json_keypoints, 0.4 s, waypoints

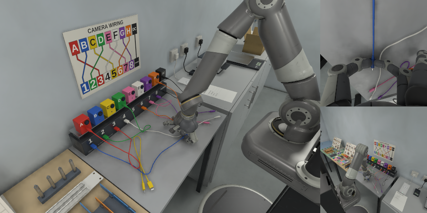R 420 180 861, 14 -15 -98, 99 -7 16, 3, tips 0 -16 158, 30 118 162, 0 10 160, -30 119 162. Base. Camera 1 725 1558, 59 -54 -60, -67 -75 1
{"arm": {"points": [402.9, 198.0, 978.5, 408.7, 180.8, 859.3, 431.6, 179.1, 862.9], "thumb": [0.0, -16.1, 157.5], "index": [30.3, 118.5, 162.4], "middle": [0.0, 10.5, 160.0], "ring": [-30.3, 119.1, 161.6]}, "base": [0.0, 0.0, 0.000]}

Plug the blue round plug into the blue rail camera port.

{"arm": {"points": [402.3, 197.6, 1002.4, 409.7, 180.3, 883.5, 429.4, 178.9, 886.6], "thumb": [0.0, -11.6, 155.5], "index": [30.3, 108.0, 169.9], "middle": [0.0, 3.1, 156.0], "ring": [-30.3, 107.8, 169.6]}}
